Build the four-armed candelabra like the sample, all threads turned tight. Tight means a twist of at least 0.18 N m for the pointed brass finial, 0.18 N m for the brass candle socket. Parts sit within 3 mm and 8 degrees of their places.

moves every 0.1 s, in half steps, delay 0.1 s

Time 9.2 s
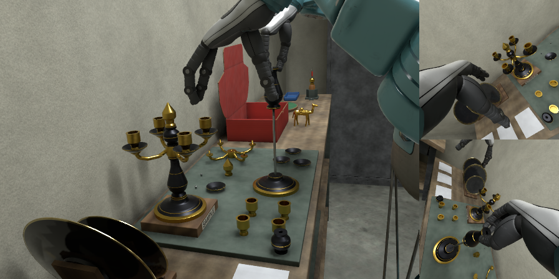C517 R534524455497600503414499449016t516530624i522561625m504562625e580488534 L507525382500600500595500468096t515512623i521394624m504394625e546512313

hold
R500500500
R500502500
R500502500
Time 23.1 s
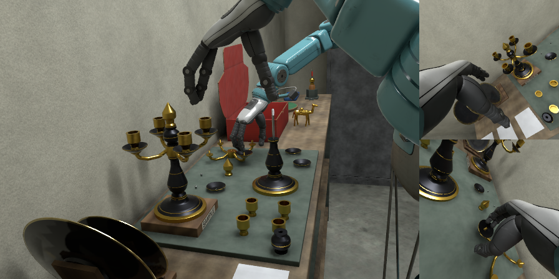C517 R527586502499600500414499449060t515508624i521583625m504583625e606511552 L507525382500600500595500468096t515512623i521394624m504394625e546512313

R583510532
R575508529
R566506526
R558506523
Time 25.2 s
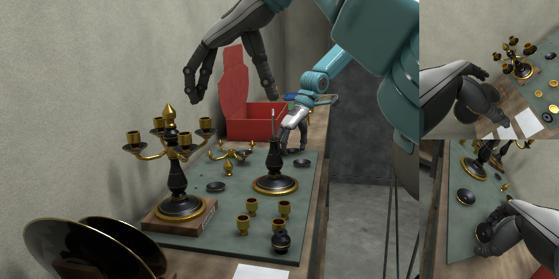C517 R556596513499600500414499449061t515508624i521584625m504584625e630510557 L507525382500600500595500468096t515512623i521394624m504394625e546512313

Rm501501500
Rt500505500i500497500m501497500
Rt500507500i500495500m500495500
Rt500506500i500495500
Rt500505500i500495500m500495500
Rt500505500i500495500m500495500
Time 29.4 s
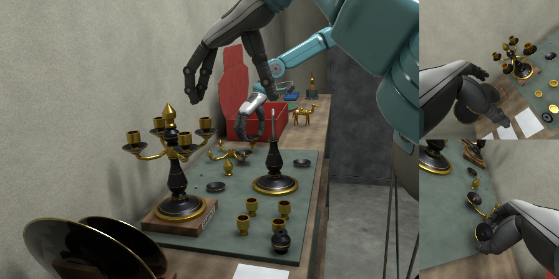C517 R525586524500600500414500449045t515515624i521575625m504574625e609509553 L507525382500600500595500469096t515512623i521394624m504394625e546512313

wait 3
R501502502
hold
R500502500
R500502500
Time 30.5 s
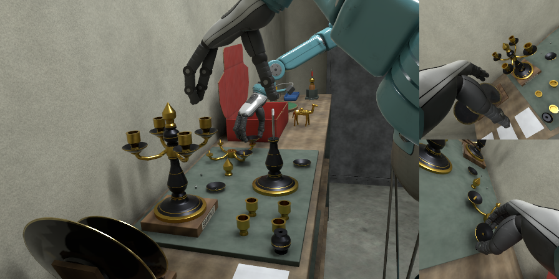C517 R525586524500600500414500449045t515515624i521575625m504574625e609510553 L507525382500600500595500468096t515512623i521394624m504394625e546512313

R500506500
R502508499
R500510500
R500510500
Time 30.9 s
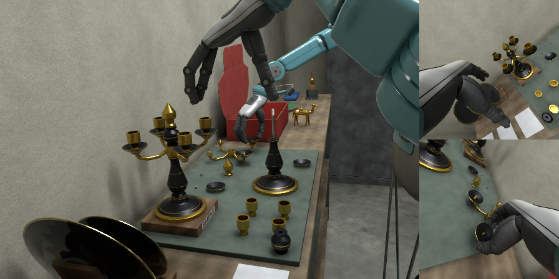C517 R525588524500600500414500449045t514515624i521575625m504574625e609511552 L507525382500600500595500468096t515512623i521394624m504394625e546512313

R500508500
hold
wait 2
Rt501503500i500498500m500499500
Rt500501500i500499500m500499500
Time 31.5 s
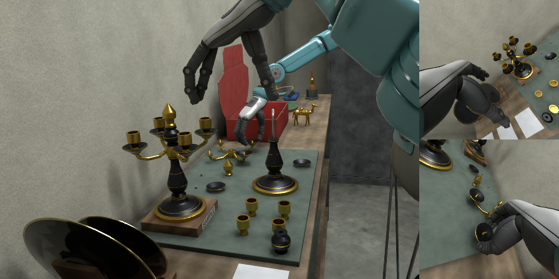C517 R525589524500600500414500449045t514515624i521575625m504574625e608511552 L507525382500600500595500468096t515512623i521394624m504394625e546512313

R500500500500498500500t500499500i500501500m500501500
R501498497t500498500i500502500m500502500
R512494480t500498500i500502500m500503500
R524488461t500497500i500503500m500503500
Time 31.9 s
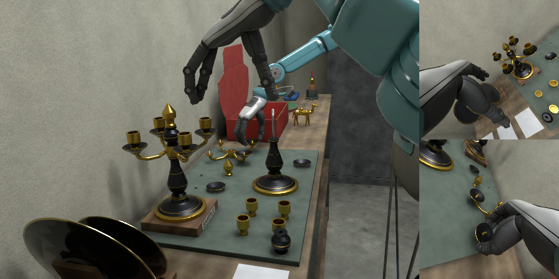C517 R525589524500600500415500448048t514513624i521577626m504576625e609511552 L507525382500600500595500468096t515512623i521394624m504394625e546512313

R539486444500496500500t500494500i500508500m500509500e514478508
R550488436500488500500t501496500
R554494434500476500500t501498500m500505500
R558502439499466498500
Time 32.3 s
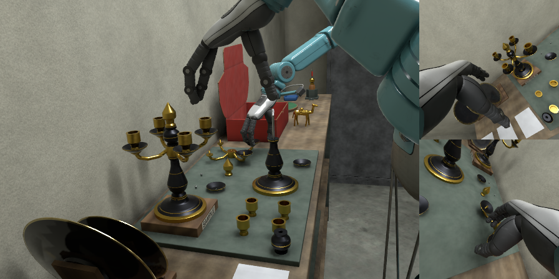C517 R533587513499600500417499445060t514509624i521584626m504583625e611508554 L507525382500600500595500469096t515512623i521394624m504394625e546512313

R559508441499460498500
R559510443500460500500
R557510448500464500500
R552508450499468498500e497500499
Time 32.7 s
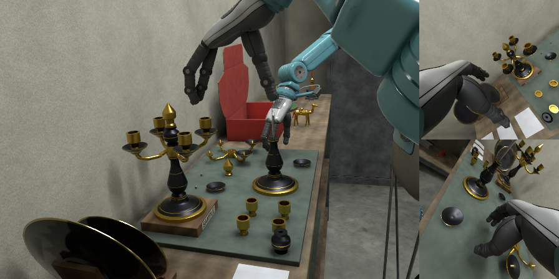C517 R547588499499600500437500422061t515508624i521585626m504585625e615509554 L507525382500600500595500469096t515512623i521394624m504394625e546512313

R543504456499474498500
R535502463500482500500
R527502470
R519502478499498498500
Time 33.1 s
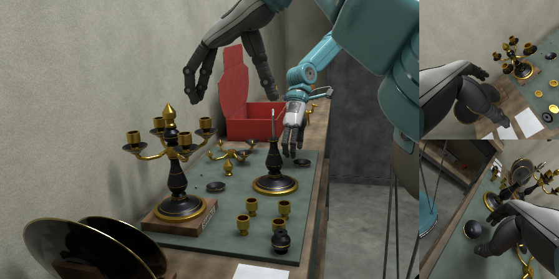C517 R555589491500600500450500413061t515508624i521585626m504585625e614509554 L507525382500600500595500469096t515512623i521394624m504394625e546512313

R510500488
hold
hold
hold
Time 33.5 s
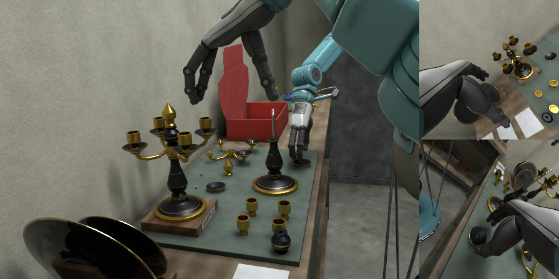C517 R557589488500600500451500413061t515508624i521585626m504585625e614510554 L507525382500600500595500469096t515512623i521394624m504394625e546512313

hold
R500514500
R500526500
R500530500
R500526500
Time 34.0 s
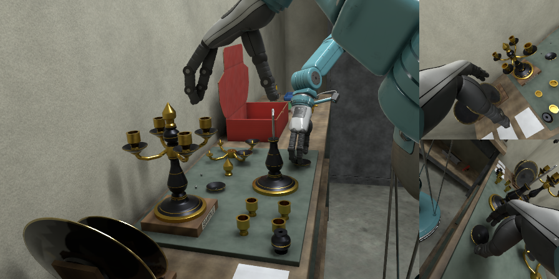C517 R557592488500600500451500413061t515508624i521585626m504585625e613511554 L507525382500600500595500469096t515512623i521394624m504394625e546512313

R502522499
R502516499
R500508500
hold
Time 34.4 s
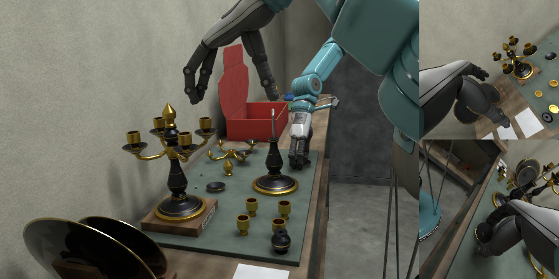C517 R557596488500600500451500413061t515508624i521585626m504584625e612513553 L507525382500600500595500469096t515512623i521394624m504394625e546512313

hold
Rt500506500i500496500m500495500
hold
Rt500506500i500496500m500495500
Rt500504500i500495500m500495500
Rt500504500m500495500
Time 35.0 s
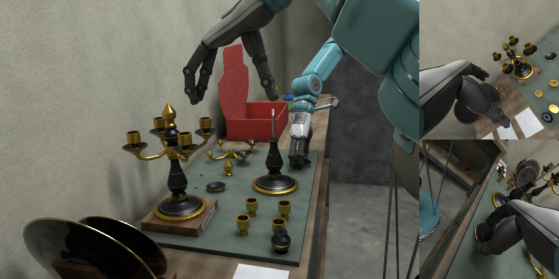C517 R557596488500600500451500413053t515513624i521582626m504581625e612513553 L507525382500600500595500469096t515512623i521394624m504394625e546512313

Rt500504500i500495500m500495500
Rt500504500i500495500m500495500
Rt500499500m500498500
Rt500499500i500495500m501500500
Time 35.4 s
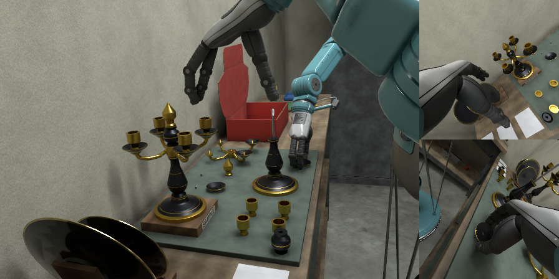C517 R557596488500600500451500413047t515515625i521579626m504576626e612513553 L507525382500600500595500469096t515512623i521394624m504394625e546512313

Ri500494500
hold
Ri500494500
R501504504i500493499m499500500
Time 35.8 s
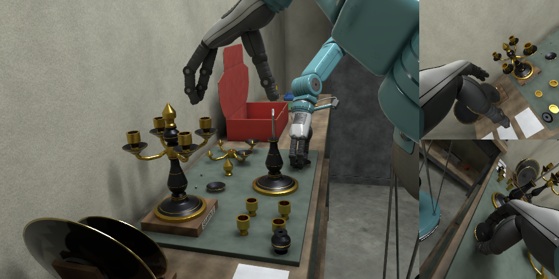C517 R557596488500600500451500413048t515514625i521577626m505576626e612513553 L507525382500600500595500469096t515512623i521394624m504394625e546512313

Rt500502500i500497499m499499500
Rt501507499i500495498m500498499
Rt501508499i500494499m500497499
hold
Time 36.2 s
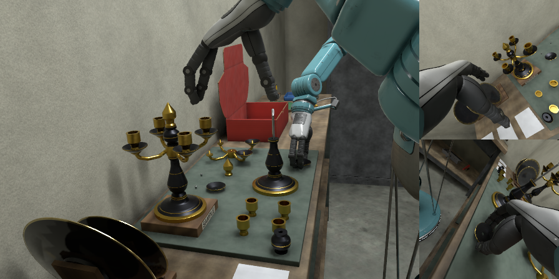C517 R557596488500600500451500413046t515515624i521576625m504575625e612513553 L507525382500600500595500468096t515512623i521394624m504394625e546512313

R500500500
R500488500
R496468501
R477454507500504500500
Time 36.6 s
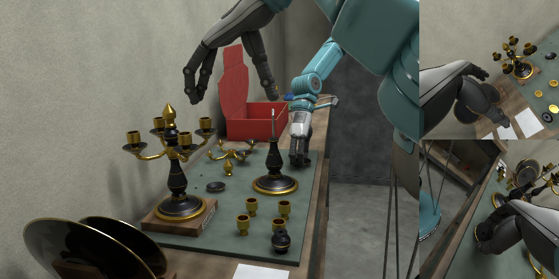C517 R557593488500600500451500413045t515515624i522576625m504574625e613512554 L507525382500600500595500468096t515512623i521394624m504394625e546512313

R444452511500510500500e478476498
R415460518500514500500e457480489
R397474522500516500500e445492480
R392484525500516500500e441500475
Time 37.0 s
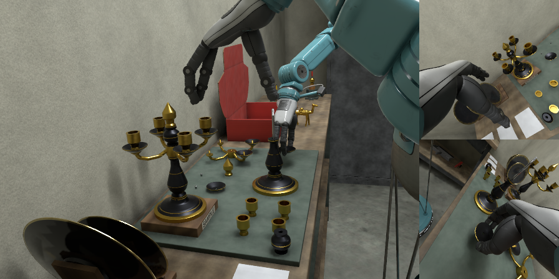C517 R541585492501600500443500418045t515515624i522576625m504574625e606508551 L507525382500600500595500469096t515512623i521394624m504394625e546512313

R390488525501516502500e439506470
R389488528501516502500e440506467
R390488527501518502500
R395488528501516502500
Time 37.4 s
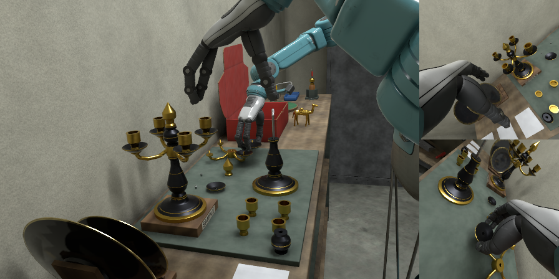C517 R517583498500600500434500425045t515515624i522576625m504574625e593510544 L507525382500600500595500468096t515512623i521394624m504394625e546513313

R403488527501514502500
R414490527500514500500
R425492522500512500500
R435492521503510501500
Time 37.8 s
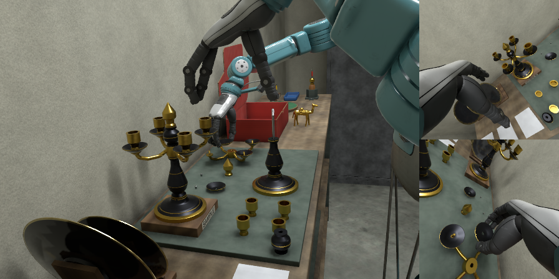C517 R500581502501600499428500431045t515515624i522576625m504574625e584512537 L507525382500600500595500469096t515512623i521394624m504394625e546513313

R444492517503508501500e461500455
R454494514501506502500e466500457
R466496511
R479498508
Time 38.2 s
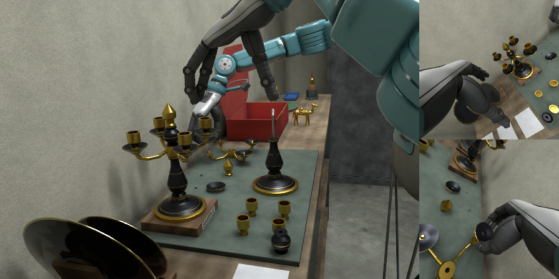C517 R489579506500600500424500435045t515515624i522576625m504574625e574514525 L507525382500600500595500469096t515512623i521394624m504394625e546512313

R491500504
hold
hold
hold
R508510503
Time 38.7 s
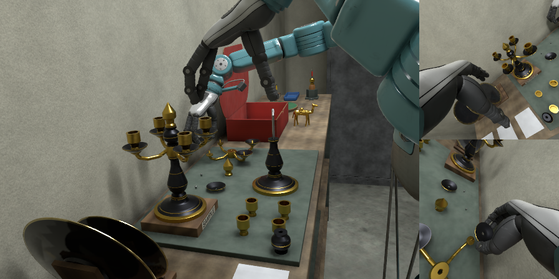C517 R487579506500600500424500435045t515515624i522576625m504574625e573514524 L507525382500600500595500468096t515512623i521394624m504394625e546512313

R512520504
R514524503
R510522503
R505518502
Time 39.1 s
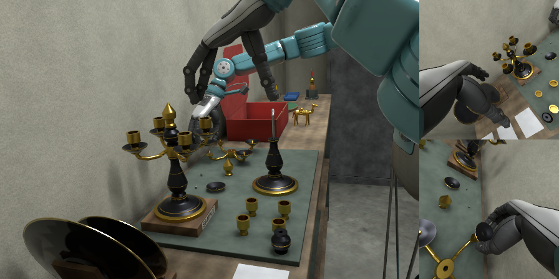C517 R490583507500600500424500435045t515515624i522576625m504574625e575516526 L507525382500600500595500468096t515512623i521394624m504394625e546512313

R503514501
R500508500
hold
hold
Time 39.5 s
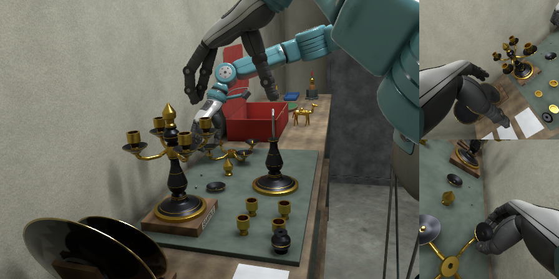C517 R490586507500600500424500435045t515515624i522576625m504574625e575518525 L507525382500600500595500469096t515512623i521394624m504394625e546512313

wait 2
R502500499
hold
R500502500
R500502500
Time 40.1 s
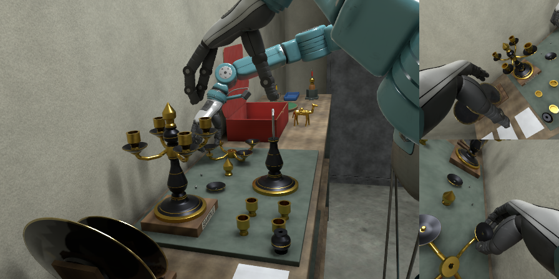C517 R490586507500600500424500435045t515515624i522576625m504574625e575518525 L507525382500600500595500468096t515512623i521394624m504394625e546512313

R500504500
R500504500
hold
R500504500
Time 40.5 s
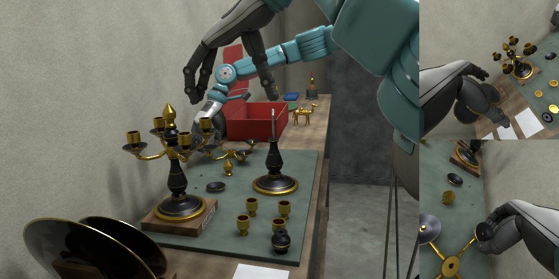C517 R490586507500600500424500435045t515515624i522576625m504574625e575518525 L507525382500600500595500468096t515512623i521394624m504394625e546512313

R500504500
R500506500
R500508500
R500510500
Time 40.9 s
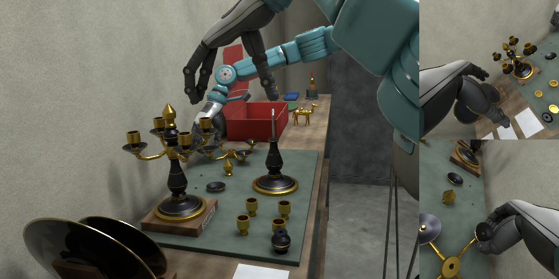C517 R490587507500600500424500435045t515515624i522576625m504574625e575519524 L507525382500600500595500468096t515512623i521394624m504394625e546512313

R500510500
hold
R500502500
hold
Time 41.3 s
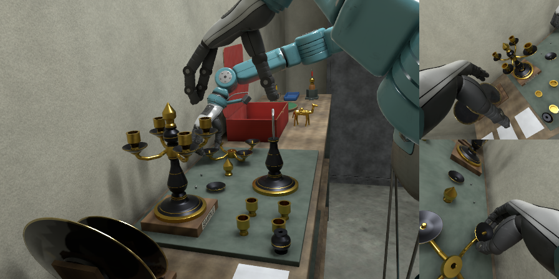C517 R490589507500600500424500435045t515515624i522576625m504574625e575520524 L507525382500600500595500468096t515512623i521394624m504394625e546512313

hold
Rt500504500i499497500
Rt500501500i500499500m500499500
R500500500500498500500t500499500i500501500m500501500
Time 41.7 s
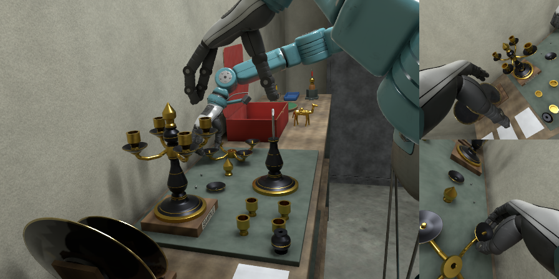C517 R490589507500600500424500435045t515515624i522576626m504574625e575520524 L507525382500600500595500468096t515512623i521394624m504394625e546512313

R502496499t500498500i500502500m500502500
R508484499500502500500t500498500i500502500m500503500
R515472501500508500500t500497500i500503500m500503500
R522480507500520500500t500496500i500506500m500507500e527466548
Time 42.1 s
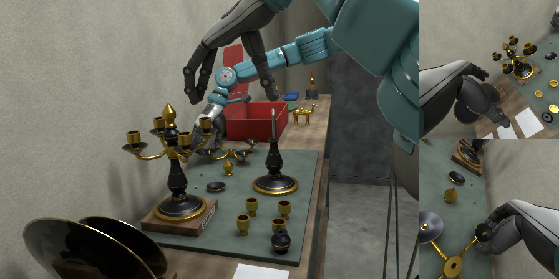C517 R491587507500600500424500435050t515513624i522578626m504577625e577518528 L507525382500600500595500468096t515512623i521394624m504394625e546512313

R525494510500532500500
R528502511500538500500
R528502511499538498500
R526502511497538499500
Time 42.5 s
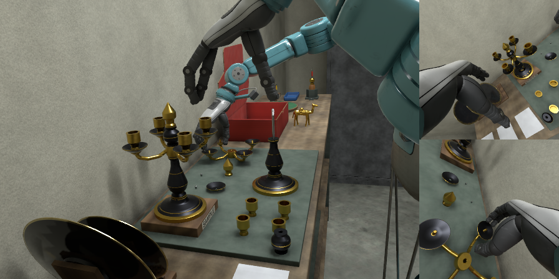C517 R497586509500600501411500454059t515510624i522583626m504583625e583509537 L507525382500600500595500468096t515512623i521394624m504394625e546512313

R524500512498540501500
R525500514500540500500
R525500514499540498500
R523502515499540498500
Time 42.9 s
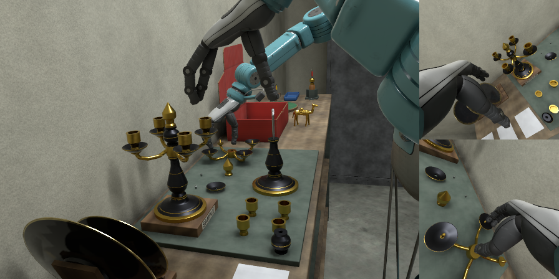C517 R502586511500600500403500477059t515510624i522584626m504583625e585503539 L507525382500600500595500469096t515512623i521394624m504394625e546512313

R524500517500540500500
R522500517500538500500
R517498515500532500500
R510498509500520500500
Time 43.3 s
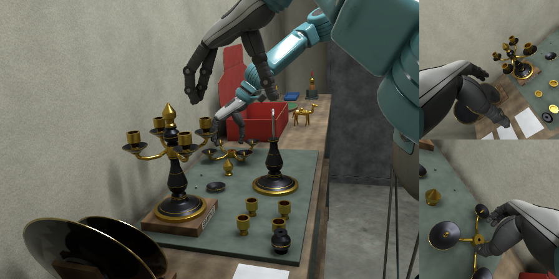C517 R507586515501600500400501509059t515510624i522584626m504583625e590505543 L507525382500600500595500468096t515512623i521394624m504394625e546512313

R503500503
hold
hold
R502514499t501504500i500498500m500498500
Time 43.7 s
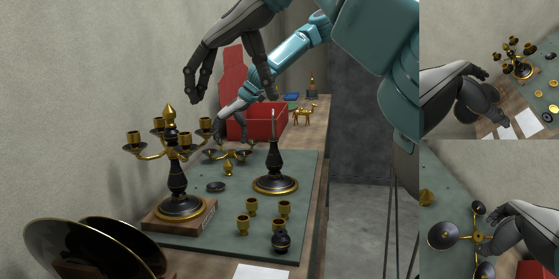C517 R508586516500600500401500515059t515510624i522584626m504583625e590505543 L507525382500600500595500469096t515512623i521394624m504394625e546512313

R502528499t501507500i500495500m500495500
R502532499
R500528500t500505500i500495500m500495500
R500522500t500501500i500499500m500500501
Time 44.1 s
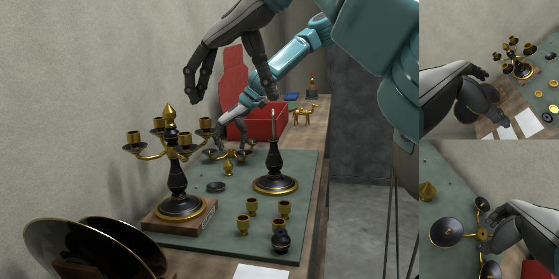C517 R508592516501600500401501515047t516516624i522578626m504578625e589509542 L507525382500600500595500468096t515512623i521394624m504394625e546512313

R499518498t500505499i499496499m500499500
Rt500499500i500499500
Rt500503500i500496500m500498500
Rt500500501i500499500m500498500
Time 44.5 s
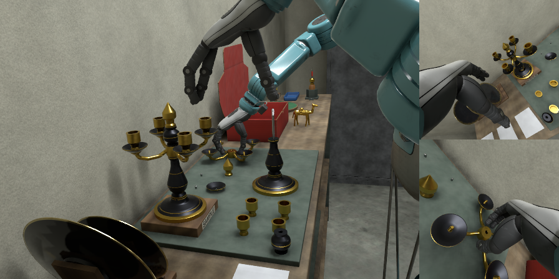C517 R508594516500600500401500515042t516519624i521575625m504577625e589510542 L507525382500600500595500468096t515512623i521394624m504394625e546512313

Rt500503500i500498500m500499500
Ri500497500m500497500
Rt500505500i500495500m500495500
Ri500495500m500495500
Rt500504500i500495500m500495500
Rt499504500i500495500m500495500
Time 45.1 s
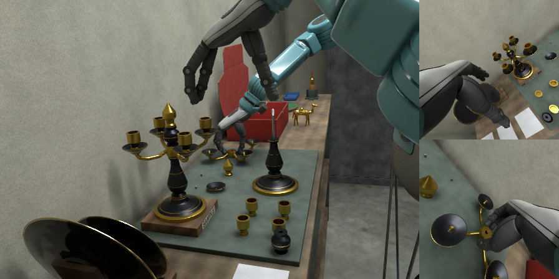C517 R508594516500600500401500515032t516524624i521570625m504571625e589510542 L507525382500600500595500468096t515512623i521394624m504394625e546512313

Rt499504500i500501500m500495500
Rt500499500i500501500m500495500
Rm500495500
Rm500495500
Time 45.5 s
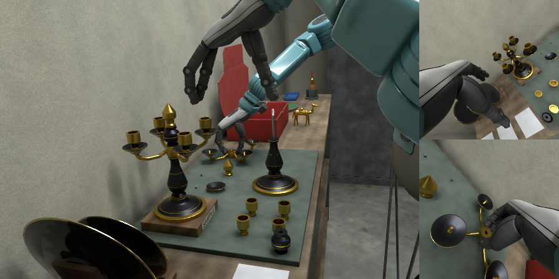C517 R508594516500600500401500515027t515525625i521569626m504566625e589510542 L507525382500600500595500468096t515512623i521394624m504394625e546512313

Rt500507499i500495499m500499499
Rt501516497i500491498m500497498
Rt501520495i499489497m500496498
Rt502521493i499488496m500493497
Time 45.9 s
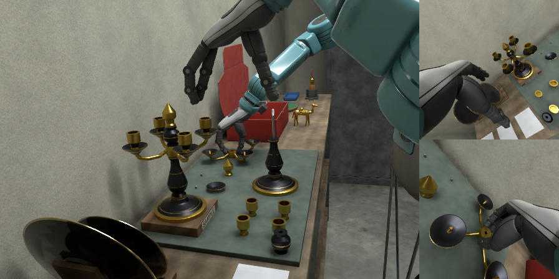C517 R508594516500600500401500515024t515526624i521567625m504564625e589510542 L507525382500600500595500468096t515512623i521394624m504394625e546512313

Rt502521493i500487496m500492497
R500496500e498492501
R501478497500498500500t502520494e501480504
R504458488500494500500e505470509
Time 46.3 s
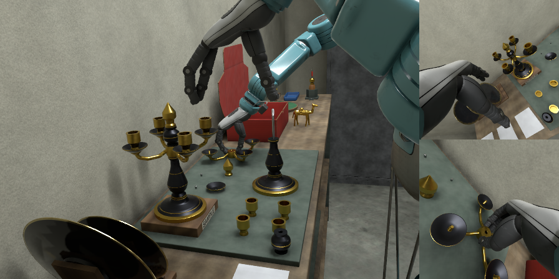C517 R508593516500600500401500515023t515528624i521566625m504565625e589509542 L507525382500600500595500468096t515512623i521394624m504394625e546512313

R513442463500484500500t502522492i499486495m501491496e508464510
R525434437500476500500t502525491i499484495e508462510
R530428422500470500500t502528490i499482494m501490496e507458508
R533430419500468500500e501458502
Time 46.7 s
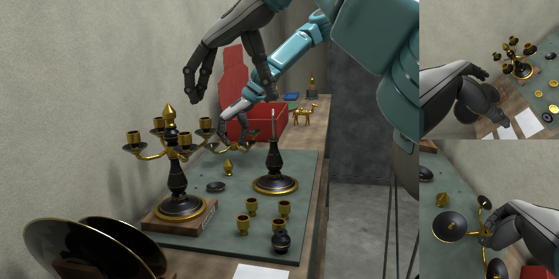C517 R511583508500600500400500504021t516529624i521566625m504564625e590503544 L507525382500600500595500468096t515512623i521394624m504394625e546512313

R532428417500468500500e497456497
R534428416499466498500e496456495
R534426416497466499500e495452491
R533426419498468501500
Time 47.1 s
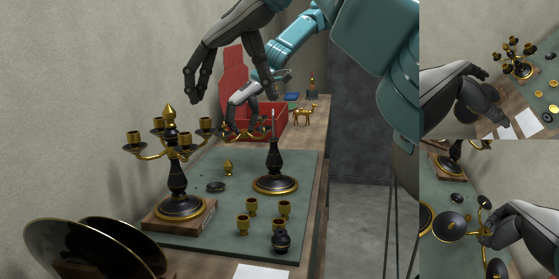C517 R518569491500600501402500480021t516529624i521566625m504564625e591494544 L507525382500600500595500468096t515512623i521394624m504394625e546512313

R534424421500468500500
R533426423499468498500
R530430428499470498500
R527436436500474500500
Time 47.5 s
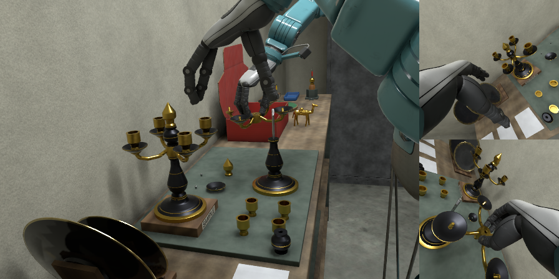C517 R526552472500600500411500455021t516529624i521566625m504564625e588483540 L507525382500600500595500469096t515512623i521394624m504394625e546512313

R523442444500476500500e490464480
R521448449498480501500e492464479
R518456457498484501500
R515464466499490498500
